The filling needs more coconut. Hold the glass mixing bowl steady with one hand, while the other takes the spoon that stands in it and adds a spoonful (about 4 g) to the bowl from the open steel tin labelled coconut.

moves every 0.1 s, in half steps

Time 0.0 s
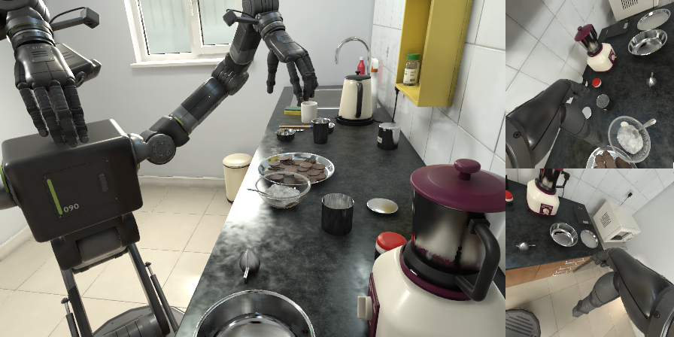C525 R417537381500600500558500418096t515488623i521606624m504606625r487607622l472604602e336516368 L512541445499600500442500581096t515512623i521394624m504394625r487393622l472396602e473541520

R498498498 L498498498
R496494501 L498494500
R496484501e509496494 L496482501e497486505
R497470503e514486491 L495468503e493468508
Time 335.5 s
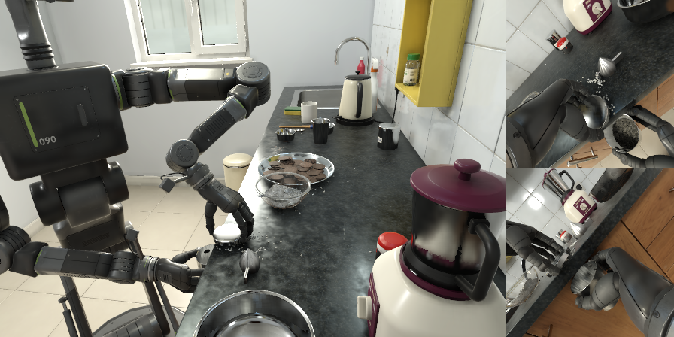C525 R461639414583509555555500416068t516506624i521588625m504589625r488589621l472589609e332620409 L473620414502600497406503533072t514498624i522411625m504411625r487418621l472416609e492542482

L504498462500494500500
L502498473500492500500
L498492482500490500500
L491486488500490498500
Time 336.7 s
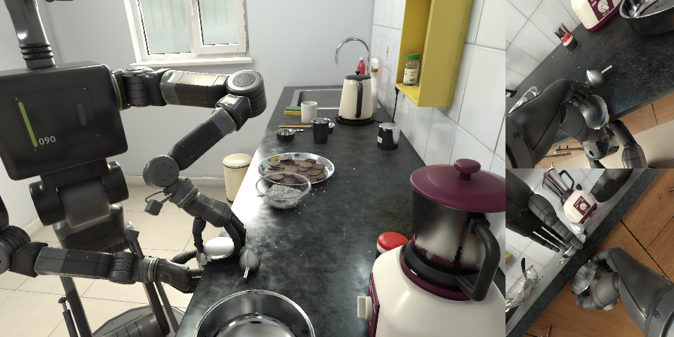C525 R461639414583509555555500416068t514505624i521588625m504589625r488589621l472589609e332620409 L469620402504600500401504510072t514498624i522411625m504411625r487418621l472416609e488544460

L528498506500490500500
Rt502523498 L537498508
L541498511
L543498519502504500500
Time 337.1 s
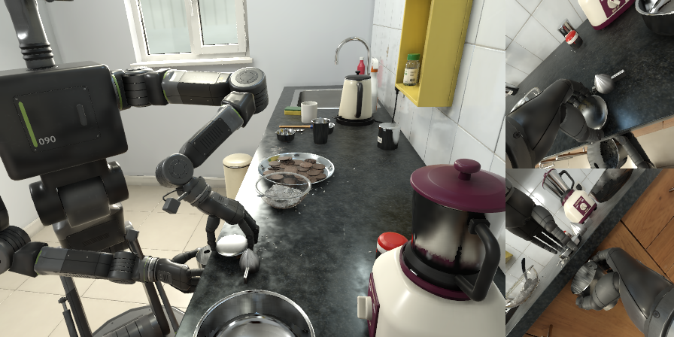C525 R461639414583509555555500416068t515505624i521588625m504589625r488589621l472589609e332620409 L477620404504600500400504507072t514498624i522411625m504411625r487418621l472416609e490543464

L540498524502508500500
L536498525500510500500
L527498523500512500500
L518496517500512500500
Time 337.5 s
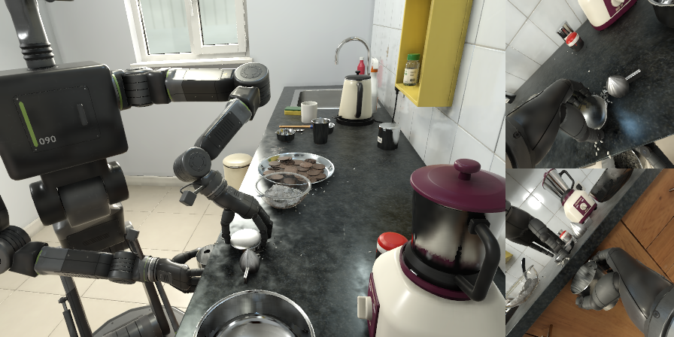C525 R461639414583509555555500416068t515506624i521588625m504589625r488589621l472589609e332620409 L484620409504600501401504515072t514498624i522411625m504411625r487418621l472416609e492542475

L504492509502512500500
L493486504500512500500
L480488500499512504500
L473494500498512509500
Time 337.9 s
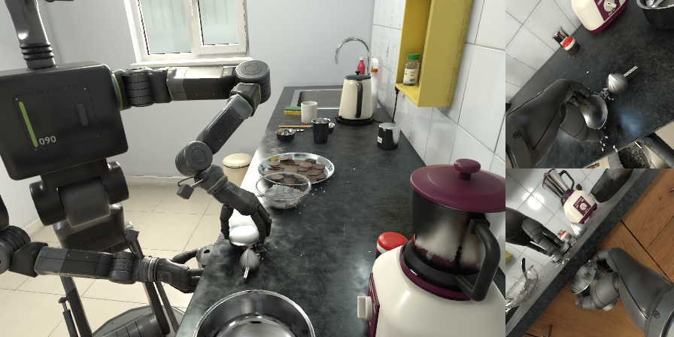C525 R461639414583509555555500416068t515506624i521588625m504589625r488589621l472589609e332620409 L483619410503600500403503522072t514498624i522411625m504411625r487418621l472416609e492540479

L480498500
hold
hold
hold
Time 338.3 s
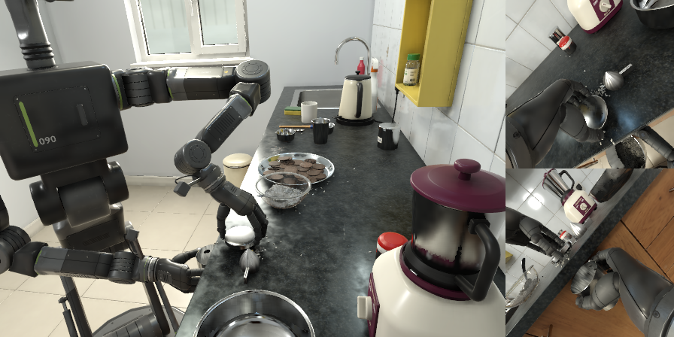C525 R461639414583509555555500416068t515506624i521588625m504589625r488589621l472589609e332620409 L481619410500600499403500525072t514498624i522411625m504411625r487418621l472416609e492540480

hold
hold
L496504499500506500500
L492510500500510502500
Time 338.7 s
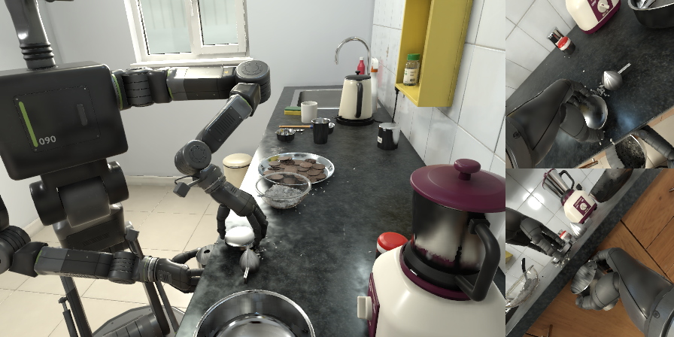C525 R461639414583509555555500416068t515506624i521588625m504589625r488589621l472589609e332620409 L480620410500600500404500528072t514498624i522411625m504411625r487418621l472416609e492541480

L486508501500510502500
L482500502500510500500
L468498505
L457498507500504500500
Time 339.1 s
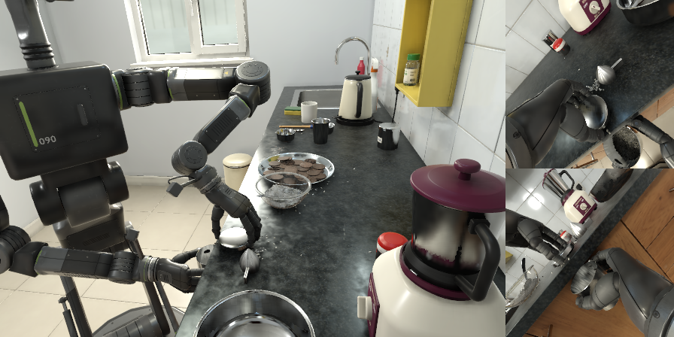C525 R461639414583509555555500416068t515506624i521588625m504589625r488589621l472589609e332620409 L475620411499600500406499533072t514498624i522411625m504411625r487418621l472416609e492541480

L450498507
L450500507
L450500507
L450498507
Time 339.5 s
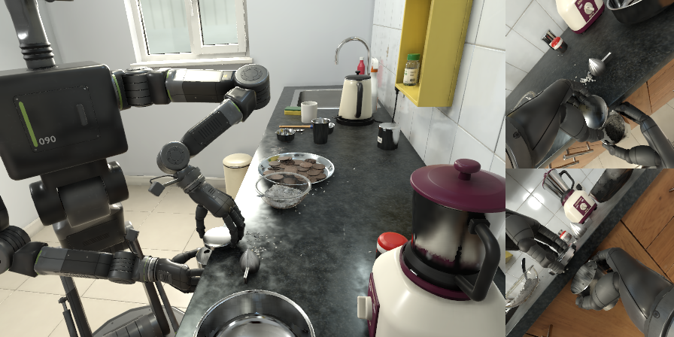C525 R461639414583509555555500416068t515506624i521588625m504589625r488589621l472589609e332620409 L465620412499600500406499534072t514498624i522411625m504411625r487418621l472416609e492543475

L450498507
L453498508
L459498507e494504471
L468498505e495500477
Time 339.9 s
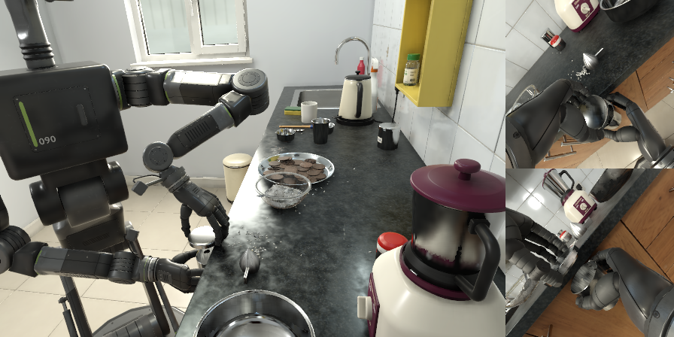C525 R461639414583509555555500416068t515506624i521588625m504589625r488589621l472589609e332620409 L456620414499600500406499534072t514498624i522411625m504411625r487418621l472416609e491545469

L486492501
L504486499
L536488494
L563494490500500498500
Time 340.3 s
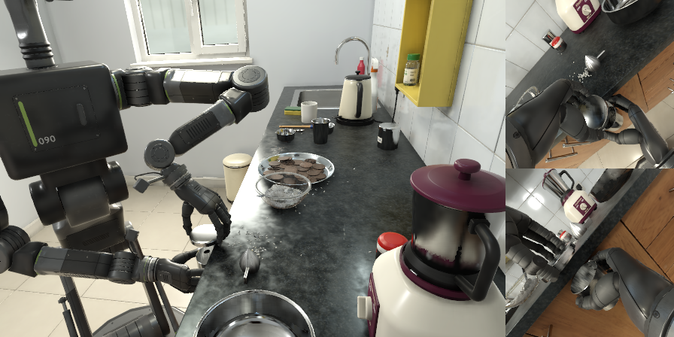C525 R461639414583509555555500416068t515506624i521588625m504589625r488589621l472589609e332620409 L460619413499600500406499534072t514498624i522411625m504411625r487418621l472416609e491543470

L588498489
L602498488500500498500
L608498487
L605496485500500498500
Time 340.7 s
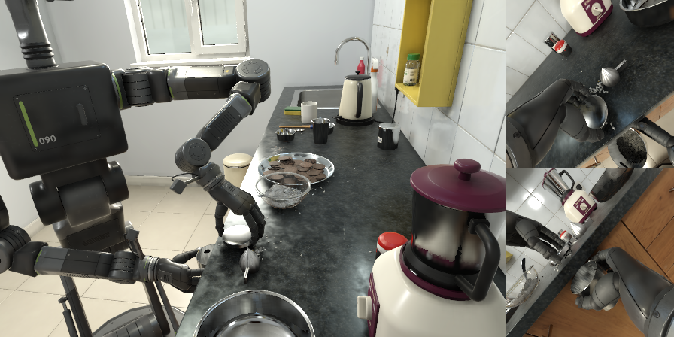C525 R461639414583509555555500416068t515506624i521588625m504589625r488589621l472589609e332620409 L479619411500600500406500534072t514498624i522411625m504411625r487418621l472416609e492540482

L592496480
L571496478499500496500
L539496483
L515496493
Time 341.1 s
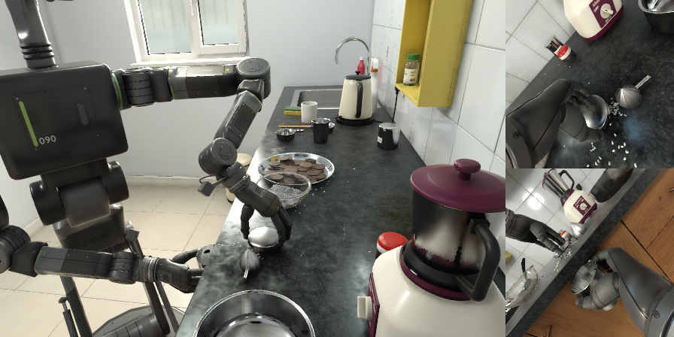C525 R461639414583509555555500416068t515506624i521588625m504589625r488589621l472589609e332620409 L495619407501600500406501534072t514498624i522411625m504411625r487418621l472416609e492539485

hold
hold
L496498501
hold
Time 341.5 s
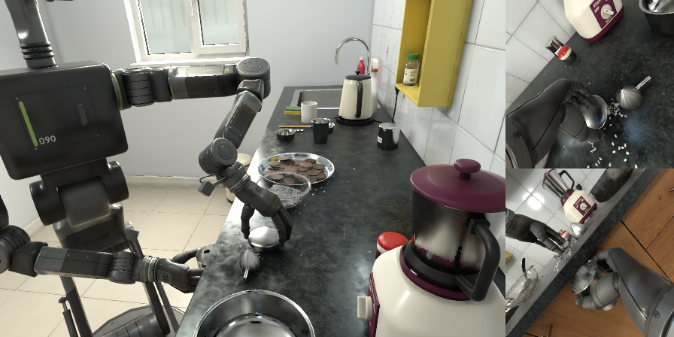C525 R461639414583509555555500416068t515506624i521588625m504589625r488589621l472589609e332620409 L495619407502600499406502534072t514498624i522411625m504411625r487418621l472416609e492539485

hold
hold
hold
hold
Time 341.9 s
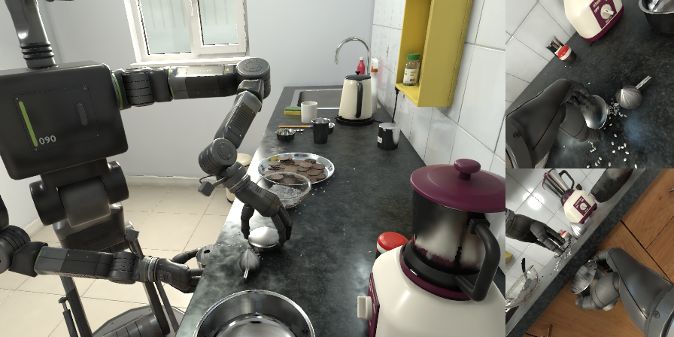C525 R461639414583509555555500416068t515506624i521588625m504589625r488589621l472589609e332620409 L495619407502600499406502534072t514498624i522411625m504411625r487418621l472416609e492539485

hold
hold
L494498510498500502500
L492498520
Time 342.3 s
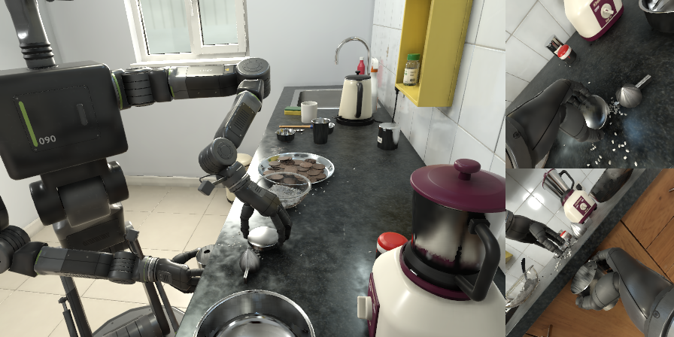C525 R461639413583509555555500416068t515506624i521588625m504589625r488589621l472589609e332620409 L494619408501600499406501534072t514498624i522411625m504411625r487418621l472416609e493539486

L492498528498500502500
L491500526
L491506514500500502500
L491510504
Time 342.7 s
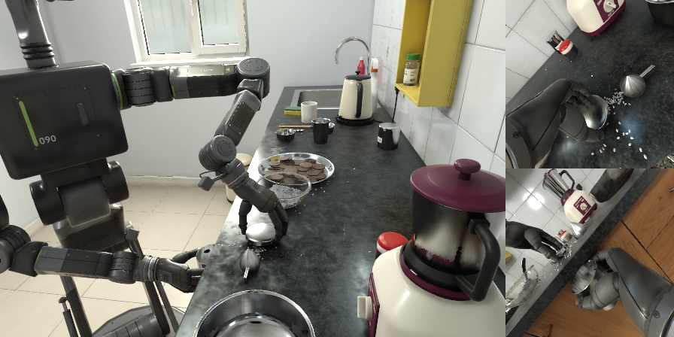C525 R461639414583509555555500416068t515506624i521588625m504589625r488589621l472589609e332620409 L493620413499600499406500534072t514498624i522411625m504411625r487418621l472416609e492540491

L487506497e500500492
L482502494e501494487
L469498490
L459498489500500500500
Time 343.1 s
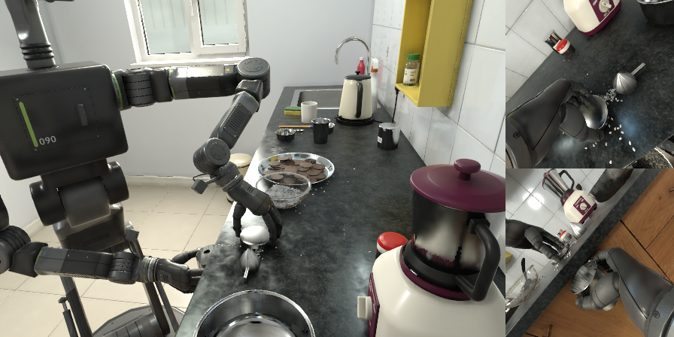C525 R461639414583509555555500416068t515506624i521588625m504589625r488589621l472589609e332620409 L488620411499600499406500534072t514498624i522411625m504411625r487418621l472416609e492540488

L452498486
L452500486
L461500488
L472498492
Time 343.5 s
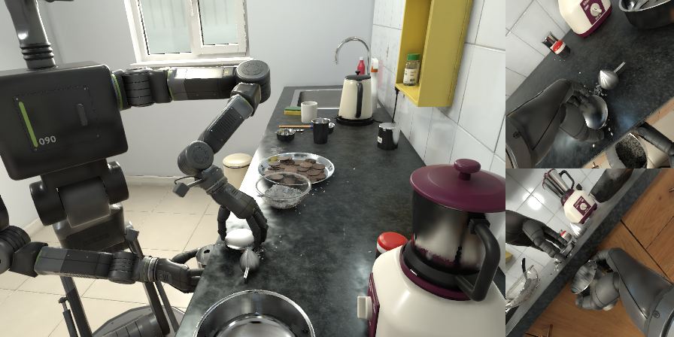C525 R461639414583509555555500416068t515506624i521588625m504589625r488589621l472589609e332620409 L480620409500600498406500534072t514498624i522411625m504411625r487418621l472416609e492541481

L489492494
L505486495
L534488499
L562494503500498500500
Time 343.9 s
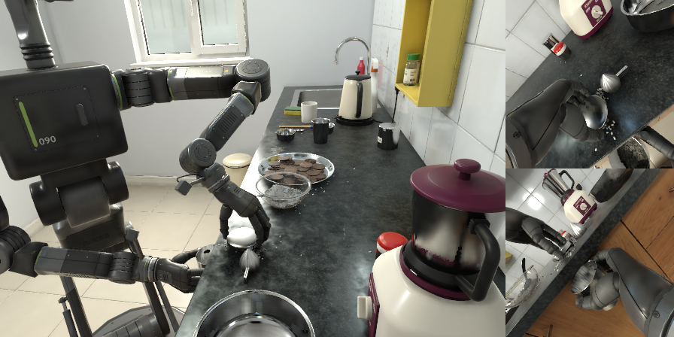C525 R461639414583509555555500416068t515506624i521588625m504589625r488589621l472589609e332620409 L484619408499600499406500534072t514498624i522411625m504411625r487418621l472416609e492540482

L584498492500494498500
L595496475500492498500
L598496460502492498500
L596496454502492498500e498492464
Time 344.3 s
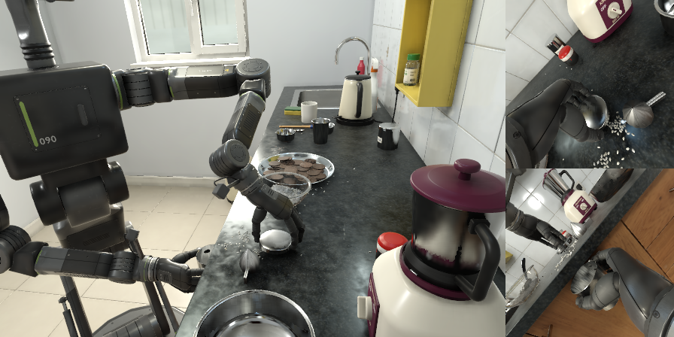C525 R461639414583509555555500416068t515506624i521588625m504589625r488589621l472589609e332620409 L501619404500600499404500529072t514498624i522411625m504411625r487418621l472416609e492539483

L594498453500494498500
L592496453500496498500
L583498459
L566498467499498496500
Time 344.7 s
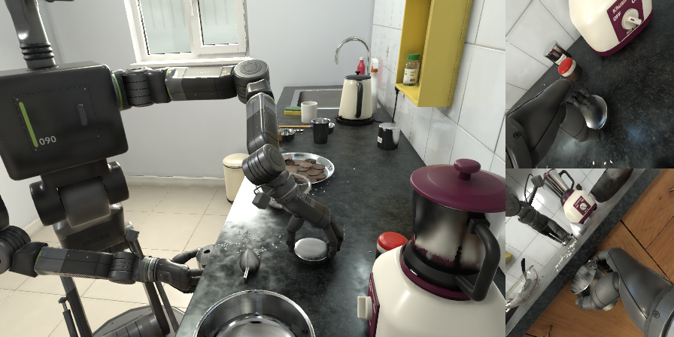C525 R461639413583509555555500416068t515506624i521588625m504589625r488589621l472589609e332620409 L521619395500600500404500526072t514498624i522411625m504411625r487418621l472416609e492539475

L535504482
L505512495500500498500
L485510505
L472502510
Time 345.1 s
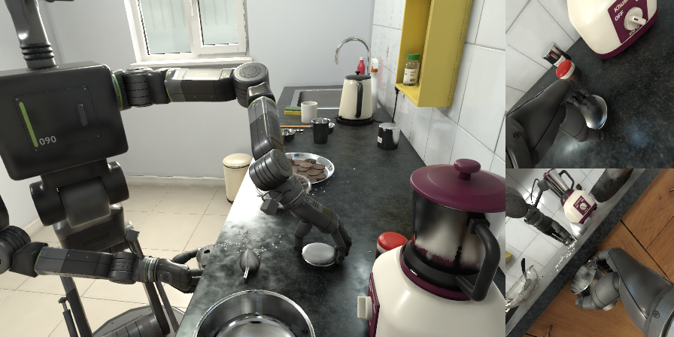C525 R461639413583509555555500416068t515506624i521588625m504589625r488589621l472589609e332620409 L525621392501600499403501526072t514498624i522411625m504411625r487418621l472416609e491541472

L453498519
Rt500522499m500494500r501496500 L438498524
L428498526
L430498526
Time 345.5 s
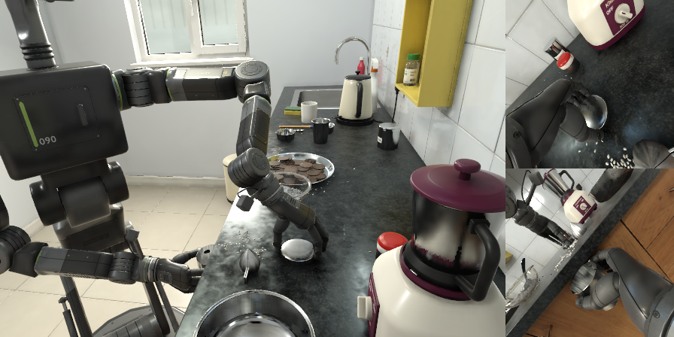C525 R461639414583509555555500416068t515505624i521588625m504589625r488589621l472589609e332620409 L512621398502600499403502526072t514498624i522411625m504411625r487418621l472416609e492540476

L441498521
L456496516
L471490506
L479482498502502500500
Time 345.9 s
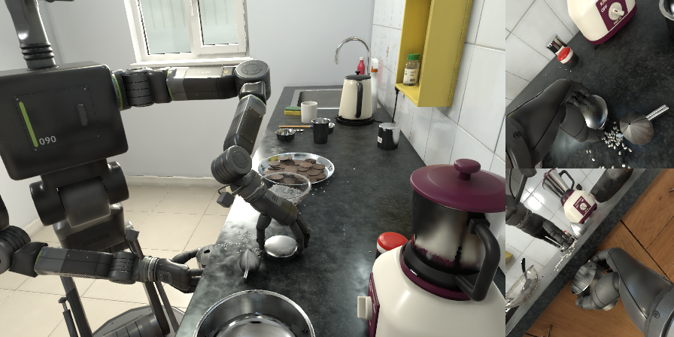C525 R461639414583509555555500416068t515505624i521588625m504589625r488589621l472589609e332620409 L504620400502600499403502526072t514498624i522411625m504411625r487418621l472416609e492540478

L473486490502506502500
L464492485504506501500
L473496490
hold
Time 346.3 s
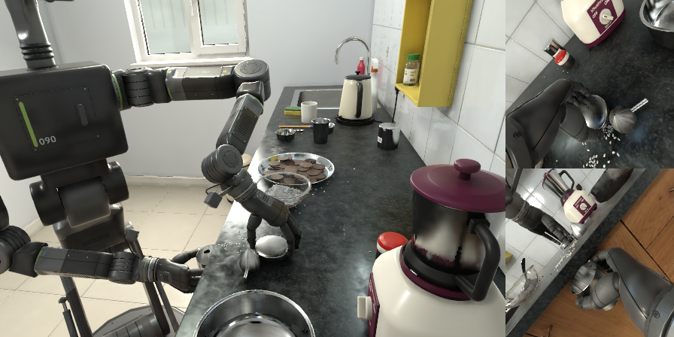C525 R461639413583509555555500416068t515505624i521588625m504589625r488589621l472589609e332620409 L499619398501600501404501529072t514498624i522411625m504411625r487418621l472416609e492539476

hold
hold
hold
L498504502500502502500
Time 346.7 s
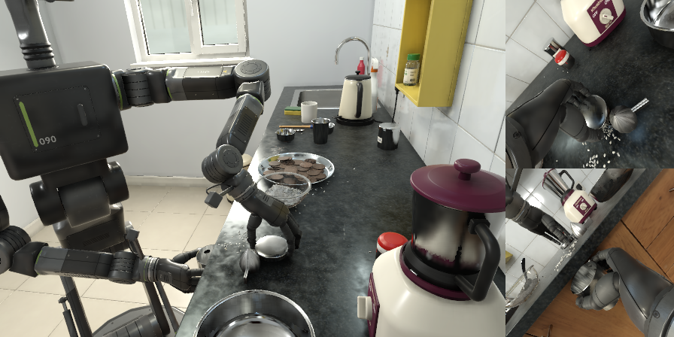C525 R461639414583509555555500416068t515505624i521588625m504589625r488589621l472589609e332620409 L499619398501600501404501529072t514498624i522411625m504411625r487418621l472416609e492539476

L499510504
L497508507
L496502511500502500500
L491498524e502490520
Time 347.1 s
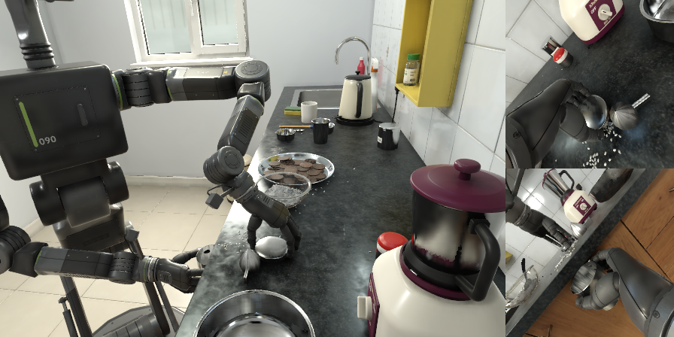C525 R461639413583509555555500416068t515505624i521588625m504589625r488589621l472589609e332620409 L499621400500600501405500530072t514498624i522411625m504411625r487418621l472416609e492540477

L488498537e503492530
Rt502522498 L490498537
L491498526
L494492510
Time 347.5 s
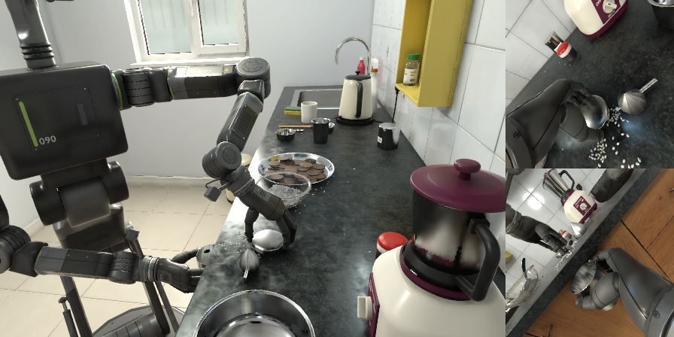C525 R461639414583509555555500416068t516505624i521588625m504589625r488589621l472589609e332620409 L497620407500600501405500530072t514498624i522411625m504411625r487418621l472416609e492539483

L492486493
L492488483
L491494479498500502500
L493504487
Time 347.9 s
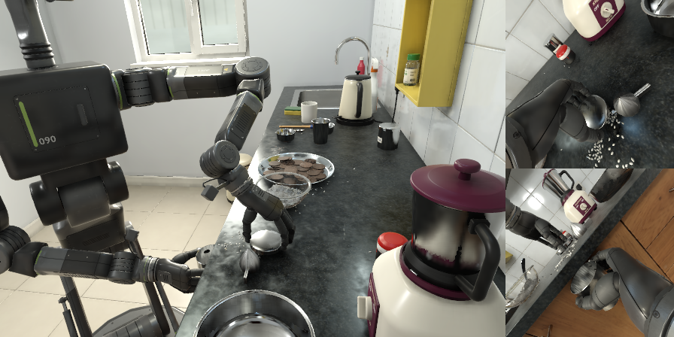C525 R461639413583509555555500416068t516505624i521588625m504589625r488589621l472589609e332620409 L496619404499600501405499530072t514498624i522411625m504411625r487418621l472416609e492538481

L492510500
L491508506
L488500509
L473498516
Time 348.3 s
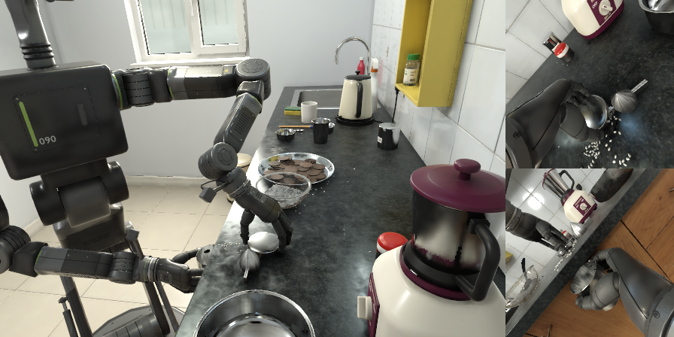C525 R461639414583509555555500416068t516506624i521588625m504589625r488589621l472589609e332620409 L494620405499600500405499530072t514498624i522411625m504411625r487418621l472416609e492539481

L460498525
L463498527
Rt500522498r500497500 L472498521
L487492505
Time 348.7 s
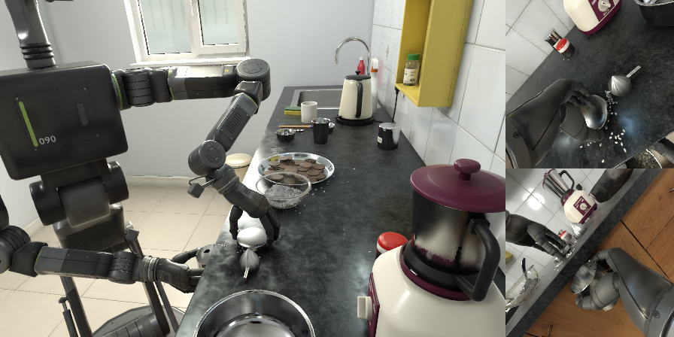C525 R461639414583509555555500416068t516506624i521588625m504589625r488589621l472589609e332620409 L487620410499600500405499530072t514498624i522411625m504411625r487418621l472416609e492540483

L499488494
L510488481
L513494477498500500500
L507502484
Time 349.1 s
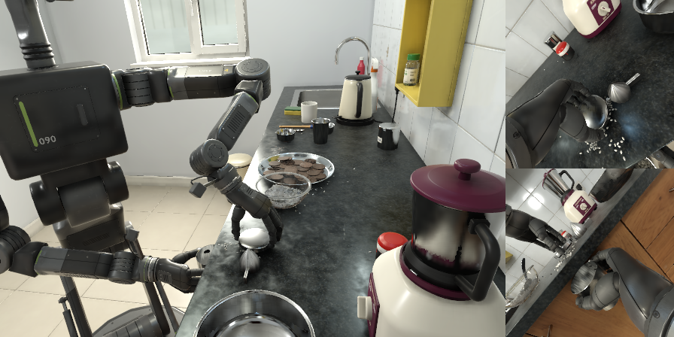C525 R461639413583509555555500416068t515506624i521588625m504589625r488589621l472589609e332620409 L490619406499600500405499530072t514498624i522411625m504411625r487418621l472416609e492539482

L497510495
L492508500
L490502500
L478498503
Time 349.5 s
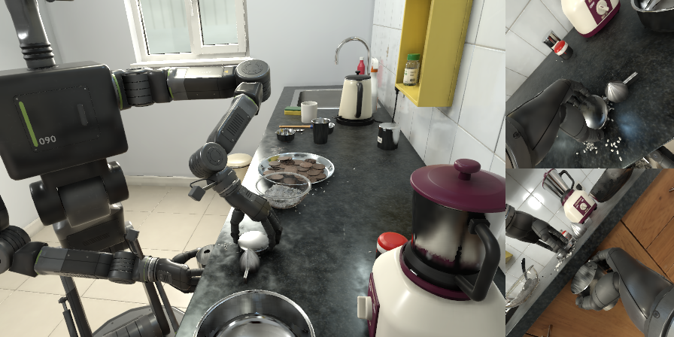C525 R461639414583509555555500416068t515506624i521588625m504589625r488589621l472589609e332620409 L488620406499600500405499530072t514498624i522411625m504411625r487418621l472416609e492540481

L466498503
L460498503
L459500501
L467500501500498500500
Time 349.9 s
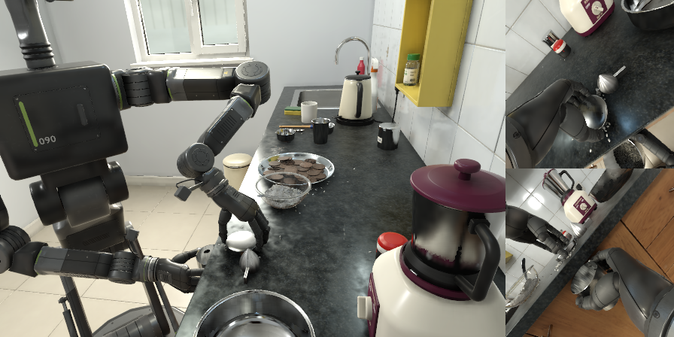C525 R461639414583509555555500416068t515506624i521588625m504589625r488589621l472589609e332620409 L481620407499600500405499530072t514498624i522411625m504411625r487418621l472416609e492541478

L476498501
L489492498500496500500
L502486491500494500500
L513488483502494500500e499486486
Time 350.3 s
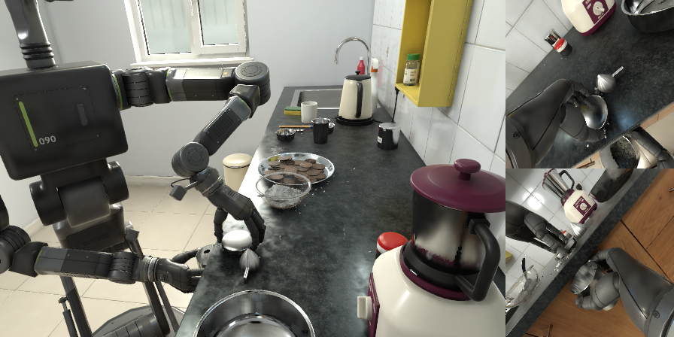C525 R461639414583509555555500416068t515506624i521588625m504589625r488589621l472589609e332620409 L479619406499600499404499527072t514498624i522411625m504411625r487418621l472416609e492541476

L516494480504496499500
L509496486
L501498496502500498500
hold
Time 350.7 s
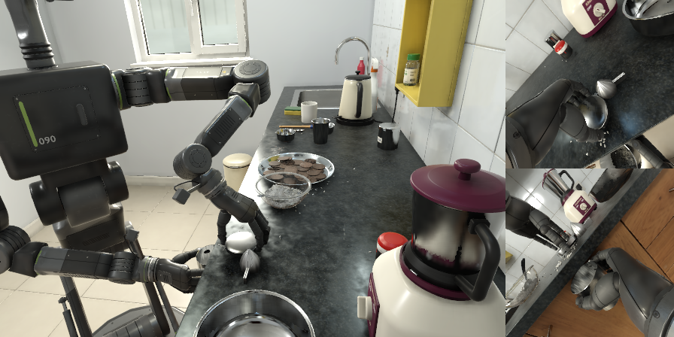C525 R461639413583509555555500416068t515506624i521588625m504589625r488589621l472589609e332620409 L481619403500600501403500526072t514498624i522411625m504411625r487418621l472416609e492539473

hold
hold
L496504501
L495508503
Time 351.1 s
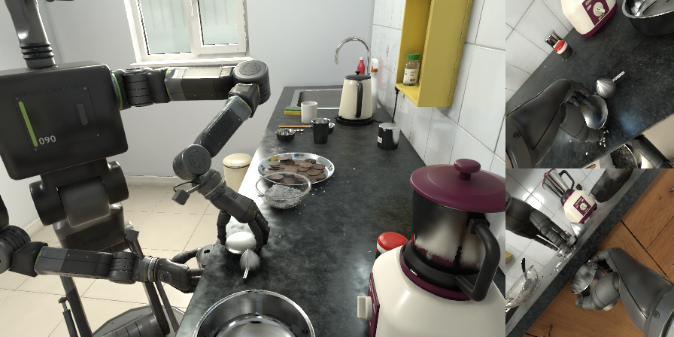C525 R461639414583509555555500416068t515506624i521588625m504589625r488589621l472589609e332620409 L481620404500600501403500526072t514498624i522411625m504411625r487418621l472416609e492540473

L493506506
L492502508
L486498519
L480498529
